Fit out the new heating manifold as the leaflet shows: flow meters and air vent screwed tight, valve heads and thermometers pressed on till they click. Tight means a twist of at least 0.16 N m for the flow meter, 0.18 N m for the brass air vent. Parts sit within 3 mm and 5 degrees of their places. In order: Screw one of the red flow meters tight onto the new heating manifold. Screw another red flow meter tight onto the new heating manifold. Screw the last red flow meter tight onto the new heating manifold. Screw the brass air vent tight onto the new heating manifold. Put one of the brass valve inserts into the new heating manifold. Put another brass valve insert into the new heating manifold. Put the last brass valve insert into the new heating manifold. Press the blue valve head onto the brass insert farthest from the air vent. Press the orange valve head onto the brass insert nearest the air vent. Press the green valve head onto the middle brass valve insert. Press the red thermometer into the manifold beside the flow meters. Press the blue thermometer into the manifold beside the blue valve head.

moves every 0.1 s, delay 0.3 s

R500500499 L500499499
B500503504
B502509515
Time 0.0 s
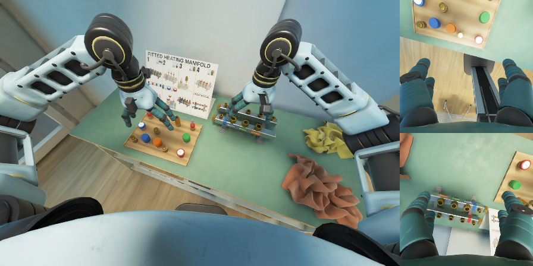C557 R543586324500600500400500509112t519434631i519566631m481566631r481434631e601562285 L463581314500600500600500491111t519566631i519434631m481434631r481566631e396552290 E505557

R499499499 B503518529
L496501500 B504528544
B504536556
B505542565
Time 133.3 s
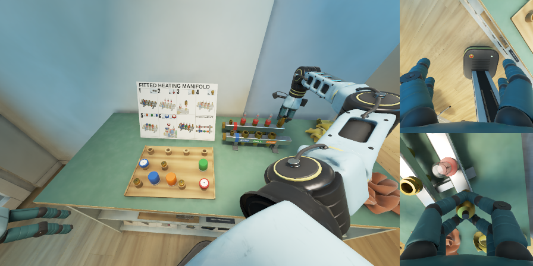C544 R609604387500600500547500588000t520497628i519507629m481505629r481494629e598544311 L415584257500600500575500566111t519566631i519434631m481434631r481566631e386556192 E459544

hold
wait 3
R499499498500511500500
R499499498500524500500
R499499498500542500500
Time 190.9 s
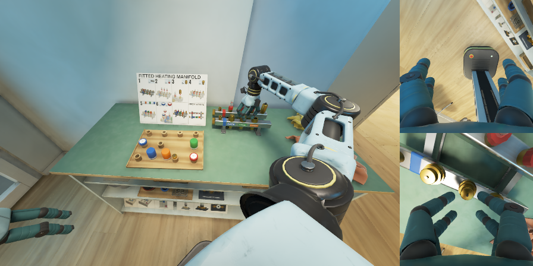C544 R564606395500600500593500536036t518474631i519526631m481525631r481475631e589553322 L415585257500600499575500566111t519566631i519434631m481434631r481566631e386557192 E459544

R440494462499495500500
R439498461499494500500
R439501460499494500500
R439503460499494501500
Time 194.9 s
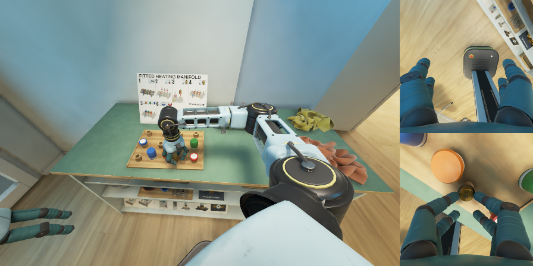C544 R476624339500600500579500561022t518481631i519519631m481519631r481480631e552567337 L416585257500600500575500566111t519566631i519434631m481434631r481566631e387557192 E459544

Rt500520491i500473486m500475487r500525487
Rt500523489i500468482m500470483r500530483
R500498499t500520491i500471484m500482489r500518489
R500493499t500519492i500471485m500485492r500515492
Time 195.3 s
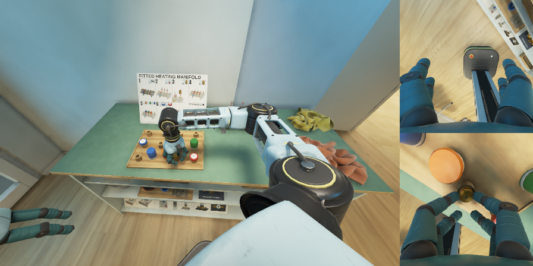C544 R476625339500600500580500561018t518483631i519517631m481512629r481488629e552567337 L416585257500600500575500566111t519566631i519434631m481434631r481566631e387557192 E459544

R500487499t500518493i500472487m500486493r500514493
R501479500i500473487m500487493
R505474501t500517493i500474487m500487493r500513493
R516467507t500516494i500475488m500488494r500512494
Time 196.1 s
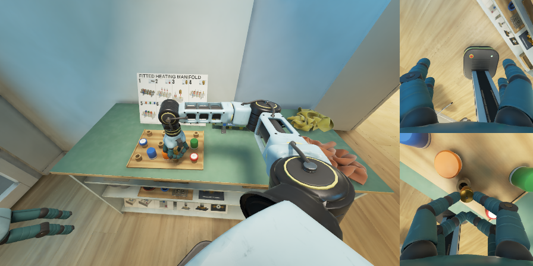C544 R477617340500600500580500561017t519484630i519517631m481505627r481494627e554565338 L416585257500600500575500566111t519566631i519434631m481434631r481566631e387557192 E459544

R562480530i500479491
R563483531m500493496r500507496
R564485531t500512496i500480492r500507497
R564487532m500493497
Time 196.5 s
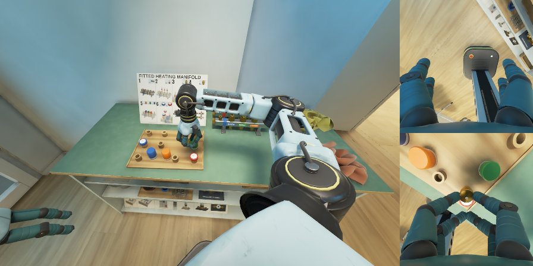C544 R494606349499600500579500561017t519484630i519517631m481506627r481494627e567559335 L416585257500600500575500566111t519566631i519434631m481434631r481566631e387557191 E459544

R564489532
R564490532m500494497r500506497
R564491531500499500500
R564492531t500511496i501482492r500505497
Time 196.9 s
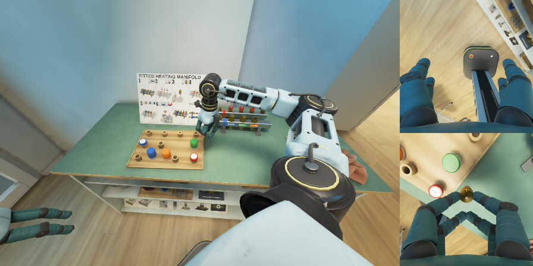C544 R513602359500600500579500561017t519484631i519517631m481506627r481494627e581555328 L415585257500600500575500566111t519566631i519434631m481434631r481566631e387557192 E459544

R564494531i501482493m500495498r500505498
R564495531i501482493
R564496531i501482493
R564496531
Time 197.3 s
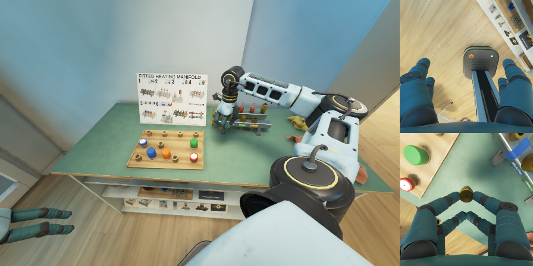C544 R533600370499600499578501562017t519484631i519517631m481506627r481494627e591551321 L415585257500600500575500566111t519566631i519434631m481434631r481566631e386557192 E459544

R564498531
R564499531501499499500
R563501531
R560504529
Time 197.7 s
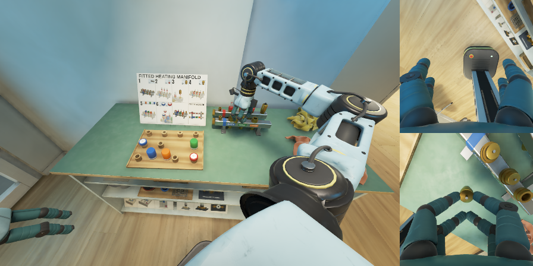C544 R551599379499600499578501562017t519484631i519517631m481506627r481494627e595549316 L415585257500600500575500566111t519566631i519434631m481434631r481566631e386557192 E459544

R554507526
R542509520
R528509513
R515507507t500510497i501483493m500496498r500504498
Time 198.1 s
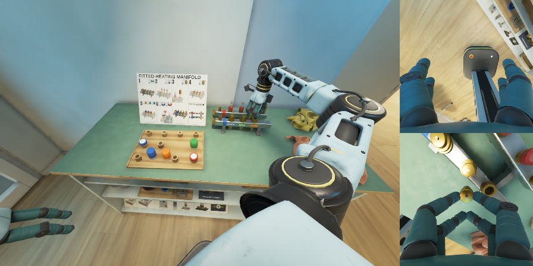C544 R573599390499600499578502563017t519484631i519517631m481506627r481494627e595549316 L415585257500600500575500566111t519566631i519434631m481434631r481566631e386557192 E459544

hold
hold
Ri501483493
Ri501484493
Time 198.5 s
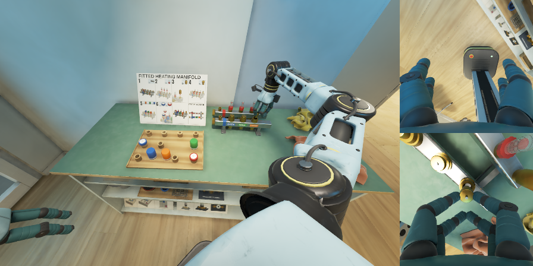C544 R582602395499600499578501563017t519484631i519517631m481506627r481494627e592551319 L415585257500600500575500566111t519566631i519434631m481434631r481566631e386557191 E459544

Rt500509497i501484494m500497499r500503499
Ri501485494
Ri501485494
R499498498i501485495r500502499
Ri501485495m500498499
Ri501485495
Ri501485494
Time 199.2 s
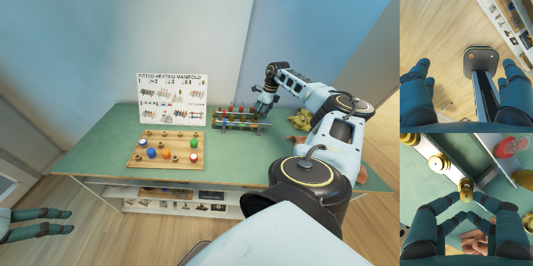C544 R583603395500600500578500563017t519484631i519517631m481506628r481493628e592551319 L415585257500600499575500566111t519566631i519434631m481434631r481566631e386557191 E459544

Rt500508497i501486494
Ri501486494r500502499
Ri501486494
Ri501486494
R499499498t500509497i501485494m500497498r500503498
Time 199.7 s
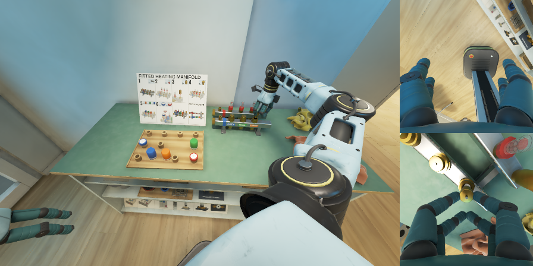C544 R582602395500600500578500563018t519484631i519517631m481507628r481493628e592551319 L415585257500600499575500566111t519566631i519434631m481434631r481566631e386557191 E459544

R499501498t500510497i501484494
R500502498i501484494m500496498r500504498
R500504499i501484493
R500505499t500510496i501483493
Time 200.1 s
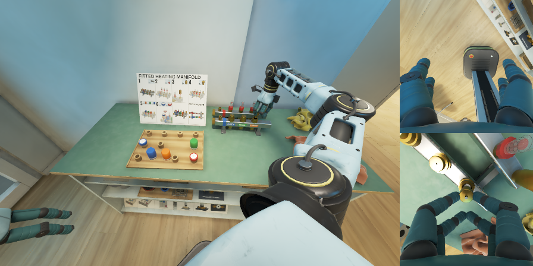C544 R582602395500600500578500563018t519483631i519517631m481507628r481493628e592551319 L415585257500600499575500566111t519566631i519434631m481434631r481566631e386557191 E459544

R500505499i501484493
R500505498i501484494
R500505498i501484493
R500505499t500511496i501482493m500495498r500505498
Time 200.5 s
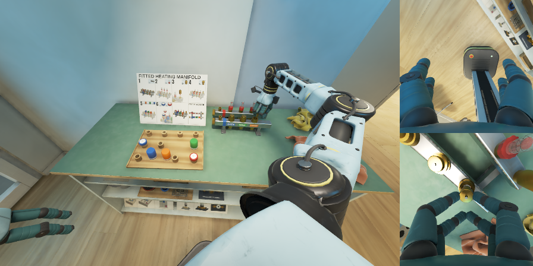C544 R582604395500600500578500563017t519483631i519517631m481506627r481493627e592551319 L415585257500600499575500566111t519566631i519434631m481434631r481566631e386557191 E459544

R500505499i502482492
R499506499i502482492m500494497r500506497
R500506498i502482492
R500506498i502482492
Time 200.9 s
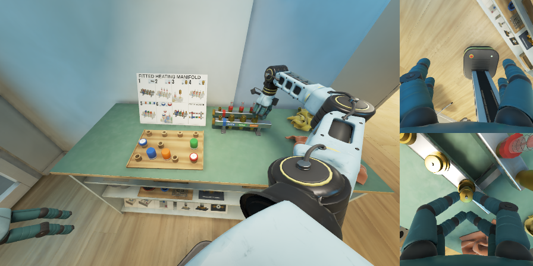C544 R582606395500600500578500563017t519484631i519517631m481506627r481493627e592551319 L415585257500600499575500566111t519566631i519434631m481434631r481566631e386557191 E459544

R500505498i502482493m500495498r500505498
R500504499i502482493
Ri502482493
Ri502482492
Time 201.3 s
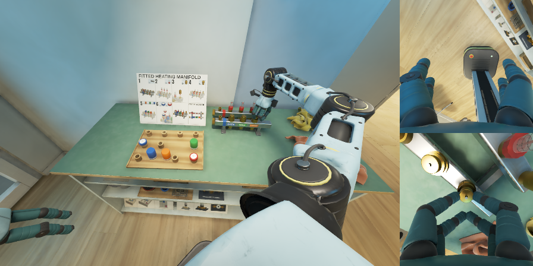C544 R582608395500600500578500563017t519484631i519517631m481506627r481494627e592551319 L415585257500600499575500566111t519566631i519434631m481434631r481566631e386557191 E459544

Ri502482492
Ri502482493
Ri502482493
Ri502482492
R500499499i502482492
Ri502482492
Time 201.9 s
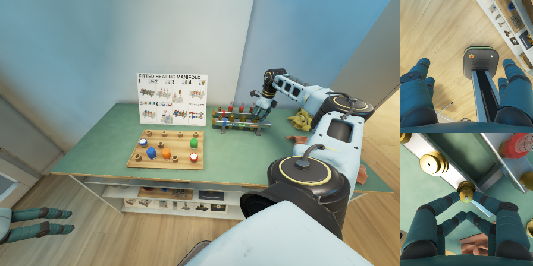C544 R582609395500600500578500563017t519484631i519517631m481506627r481494627e592551319 L415585257500600499575500566111t519566631i519434631m481434631r481566631e386557192 E459544

Ri502482492
Ri502482493
Ri502482493
Ri502482493
Ri502482492
Ri502482492
Rt500508497i501487495m500496498r500504498
Rt500502499i500496499m500499499r500501499
Rt500499500i500501500m500502500r500498500
Rt500497500i500503500m500504500r500496500
Rt500495500i500505500m500507501r500493501
Rt500492500i500508500m500512502r500488502
Rt500495500i500506500m500513503r500488503
Ri500503500m500511503r500490503
Rm500507502r500493502
Rm500504501
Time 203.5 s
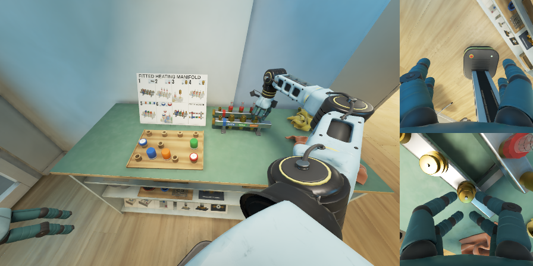C544 R582609395500600500578500563028t518478631i519522631m481512628r481487628e592551319 L415585257500600499575500566111t519566631i519434631m481434631r481566631e386557192 E459544

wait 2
R500491499m500501500r500499500
R497484498t500494500i500505500m500507500r500493500
R483475493
R466472488500499500500t500495500
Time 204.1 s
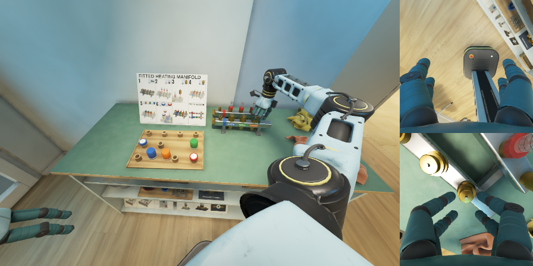C544 R582609395500600500578500563034t518475631i519525631m481523631r481477631e592551319 L415585257500600499575500566111t519566631i519434631m481434631r481566631e386557191 E459544

R450475482500498500500
R440481479500496500500
R434488477500495500500
R431492476500494500500
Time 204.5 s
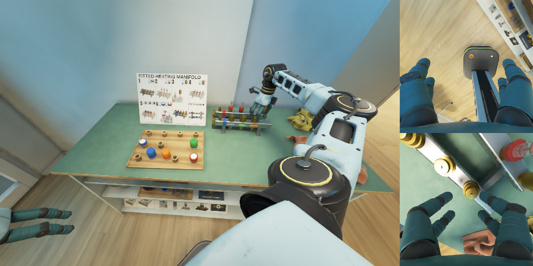C544 R578603393500600500578500563043t518470631i519529631m481529631r481471631e593550318 L415585257500600499575500566111t519566631i519434631m481434631r481566631e386557191 E459544

R430495475499494501500
R429497475499493501500
R429499475499493501500
R428500475500493501500
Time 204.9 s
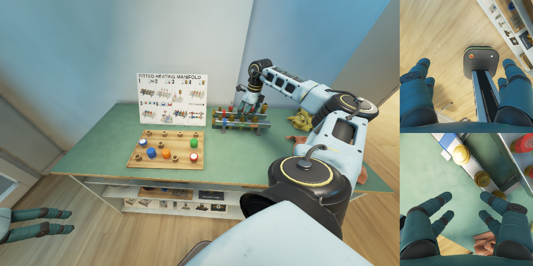C544 R562599388501600500575499566044t518470631i519530631m481530631r481470631e593550319 L415585257500600499575500566111t519566631i519434631m481434631r481566631e386557192 E459544

R429501475500493501500
R429501476500493501500
R430503475500493501500e463512524
R430503476500493501500
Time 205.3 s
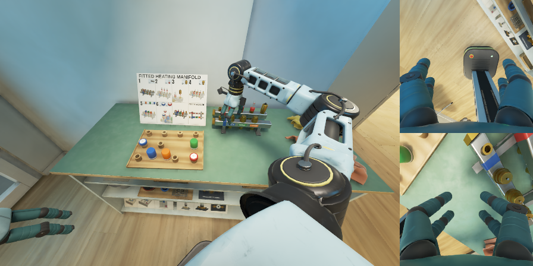C544 R539598381501600500570500571044t518470631i519530631m481530631r481470631e587553324 L415585257500600499575500566111t519566631i519434631m481434631r481566631e386557192 E459544

R430504476500493500500
R430505476500493500500
R430506476500493501500
R431507475500493501500
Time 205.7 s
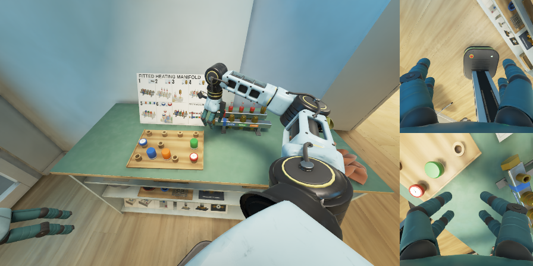C544 R514599372500600500564500577044t518470631i519530631m481530631r481470631e577557331 L415585257500600499575500566111t519566631i519434631m481434631r481566631e387557192 E459544

R431508475500493501500
R431509475500493501500
R431510476500493501500
R431511476500493501500
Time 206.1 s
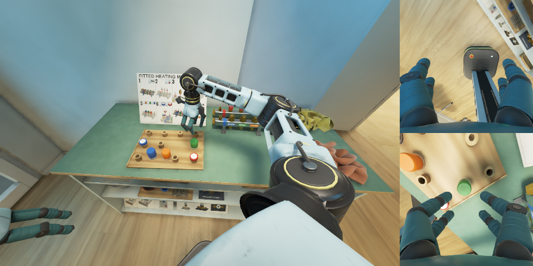C544 R492601365501600500558500582044t518470631i519530631m481530631r481470631e561561336 L416585257500600499575500566111t519566631i519434631m481434631r481566631e387557192 E459544

R432514477501494501500
R433516477501494501500
R438520479501494501500
R445522481501494501500
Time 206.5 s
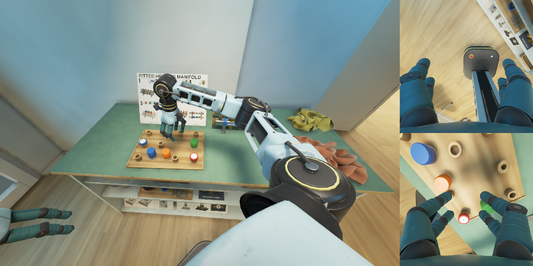C544 R473604359501600499552500585044t518470631i519530631m481530631r481470631e543564338 L416585257500600499575500566111t519566631i519434631m481434631r481566631e387557192 E459544

R460522485
R475520490501497501500
R488513495
hold
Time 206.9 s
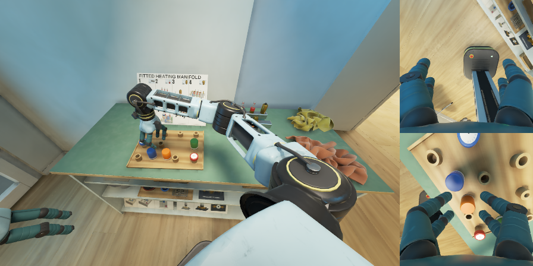C544 R450610351501600499546500589044t518470631i519530631m481530631r481470631e524565335 L416585257500600499575500566111t519566631i519434631m481434631r481566631e387557192 E459544

hold
hold
R501500500
hold
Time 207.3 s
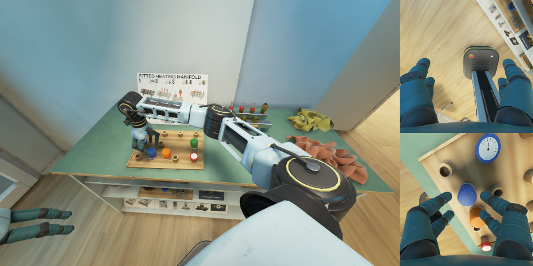C544 R444615349501600500543500590044t518470631i519530631m481530631r481470631e518567333 L416585257500600500575500566111t519566631i519434631m481434631r481566631e387557192 E459544

hold
hold
R502500500
hold
R502500500
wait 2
R502506500
R502512500i500499500m500499500r500501500
R501519500t500504499i500493499m500493499r500507499
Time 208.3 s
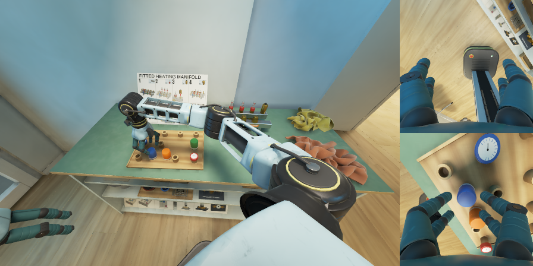C544 R444616349500600500543500590044t518470631i519530631m481530631r481470631e518567333 L416585257500600500575500566111t519566631i519434631m481434631r481566631e387557192 E459544

R501521499t500504500i500496500m500496500r500504500
R501519499t500512500i500488500m500489500r500511500
R501514499t500511501i500489501m500489501r500511501
R501508499i500493500m500492500r500508500
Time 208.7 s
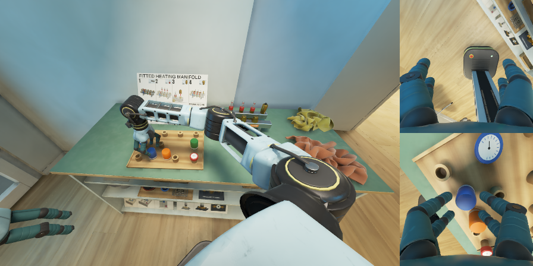C544 R444619349500600500544500590043t518470631i519529631m481529631r481471631e519568333 L416585257500600500575500566111t519566631i519434631m481434631r481566631e387557192 E459544

Rt500508498i500487496m500486496r500514496
Rt500516492i500473487m500473487r500527487
Rt500521489i500466480m500466481r500534481
Rt500518491i500469483m500469483r500531484
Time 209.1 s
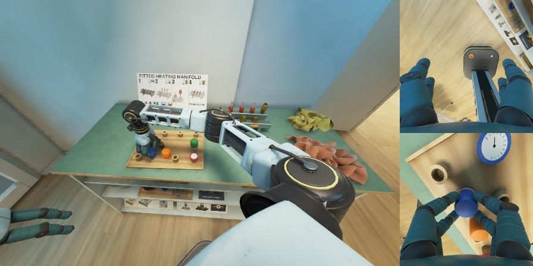C544 R444624349500600500543500590022t519481631i519519632m481520631r481480631e519570332 L416585257500600500575500566111t519566631i519434631m481434631r481566631e387557192 E459544

Rt499518492i500469483m500469483r500531483
Rt499519491i500467481m500467481r500533481
Rt499520490i500466480m500466480r500534480
R501500499
R501494500
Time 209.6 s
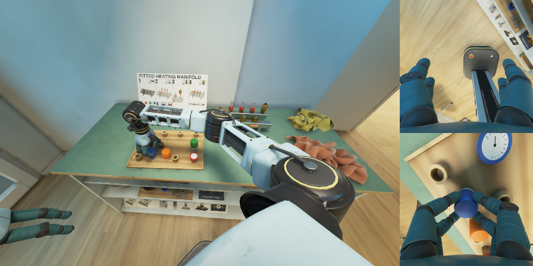C544 R444624349500600500543500590017t519484629i519517630m481517630r481483630e519570332 L416585257500600500575500566111t519566631i519434631m481434631r481566631e387557192 E459544

R503486501
R509473509
R518463517
R530459528
R540461536
R547466540
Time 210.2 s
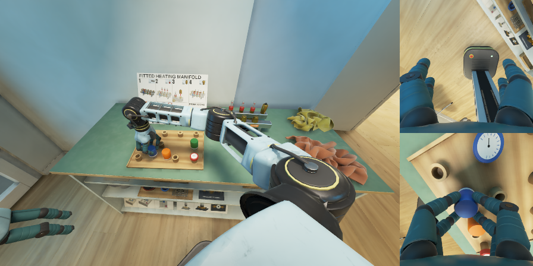C544 R445619350500600500543500590016t519484629i519516630m481517630r481483630e520569333 L416585257500600500575500566111t519566631i519434631m481434631r481566631e387557192 E459544

R551472542
R554476541500499500500
R557479540
R559481538500499499500
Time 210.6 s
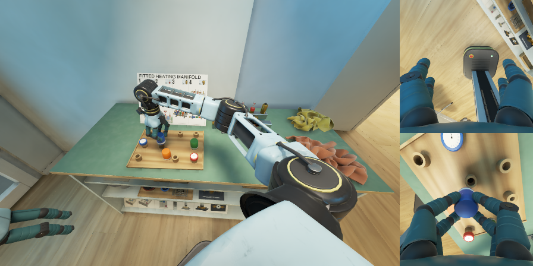C544 R457608362500600500543500590016t519484629i519516630m481517630r481483630e528564336 L416585257500600500575500566111t519566631i519434631m481434631r481566631e387557191 E459544

R561483537500499499500
R562485535
R563487533
R565488531
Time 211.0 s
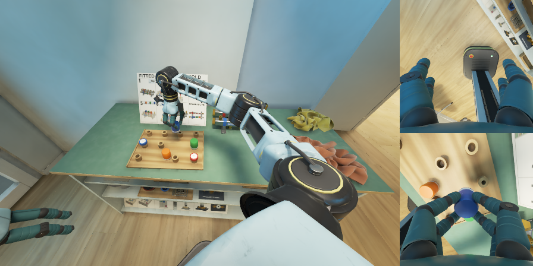C544 R474601374499600500542500591016t519484629i519516630m481517630r481483630e540560339 L416585257500600500575500566111t519566631i519434631m481434631r481566631e387557191 E459544

R565489530500499500500
R566490528
R567492526
R568493523
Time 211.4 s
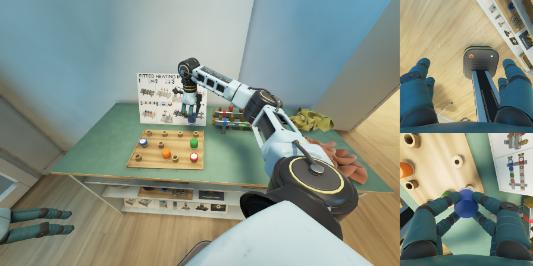C544 R492597384500600500542500591016t519484629i519516630m481517630r481483630e552558339 L416585257500600500575500566111t519566631i519434631m481434631r481566631e387557191 E459544

R569494521500499499500
R570496519
R570498517t499519491i501466479m501466479r501534479
R567501513
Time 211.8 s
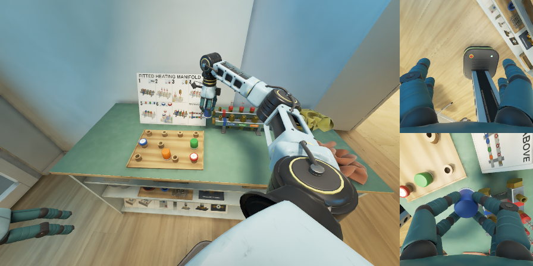C544 R515595394499600500541501591016t519484629i519516630m481517630r481483630e562556337 L416585257500600500575500566111t519566631i519434631m481434631r481566631e387557191 E459544

R561503510
R548506506
R533507503
R518505500
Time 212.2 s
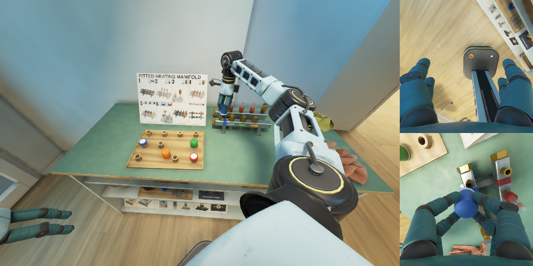C544 R537595400499600499540501592016t519484629i519516630m481517630r481483630e570555334 L416585257500600500575500566111t519566631i519434631m481434631r481566631e387557191 E459544

Ri501466479m501466479r501535479
Ri501466479m501466479r501535479
Ri501466479m501466479r501535479
Ri501466479m501466479r501535479
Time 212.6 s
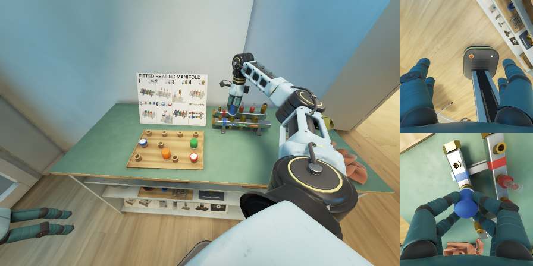C544 R547597401500600499540501592016t519484629i519516630m481517630r481483630e575555332 L415585257500600500575500566111t519566631i519434631m481434631r481566631e386557191 E459544

Ri501466479m501466479r501535479
Ri501466479m501466479r501535479
R500499499i501466479m501466479r501535479
R500500499i501466479m501466479r501535479
R500501499i501466479m501466479r501535479
R500503498i502466479m502466479r502535479
R500504498i502466479m502466479r502535479
R500505498i502466479m502466479r502535479
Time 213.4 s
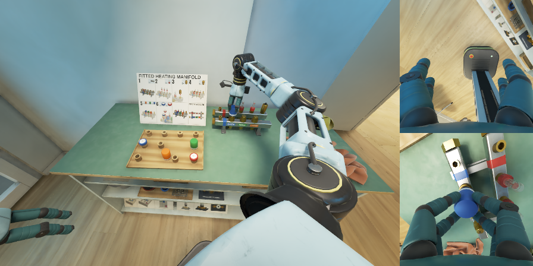C544 R547597401500600499540501591016t519484629i519516630m481517630r481483630e575555331 L415585257500600499575500566111t519566631i519434631m481434631r481566631e387557191 E459544

R500505499t498519491i502466479m502466479r502535479
R500506499i502466479m502466479r502535479
R500506499i502466479m502466479r502535479
R500506498i502466479m502465479r502535479
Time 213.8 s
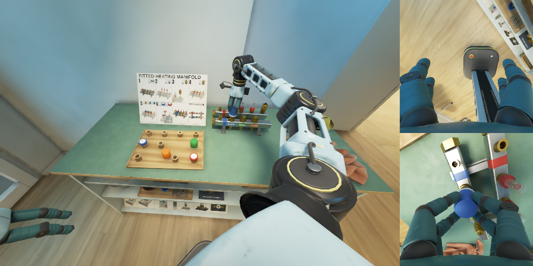C544 R548598401500600499540500591016t519484629i519516630m481517630r481483630e576555331 L415585257500600499575500566111t519566631i519434631m481434631r481566631e386557191 E459544

R500506498i502466479m502465479r502535479
R500506498i502466479m502465479r502535479
R499506498i502466479m502465479r502535479
R499506499i502466479m502465479r502535479
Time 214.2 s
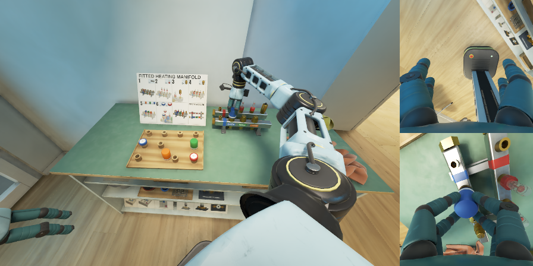C544 R548601401500600499540501591016t519484629i519516630m481517630r481483630e576555331 L415585257500600499575500566111t519566631i519434631m481434631r481566631e387557191 E459544

R500507499i502466479m502465479r502535479
R500508499i502466479m502465479r502535479
R501510499500499500500i502466479m502465478r502535478
R501511499i502466479m502465478r502535478
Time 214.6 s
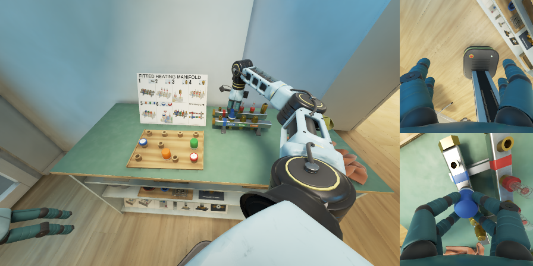C544 R547603402500600500540500591016t519484629i519516630m481517630r481483630e576556331 L416585257500600500575500566111t519566631i519434631m481434631r481566631e387557192 E459544

R501512499i502466479m502465478r502535478
R501511499i502466479m502465478r502535478
Ri502466479m502465479r502535478
Rt500521489r500535479
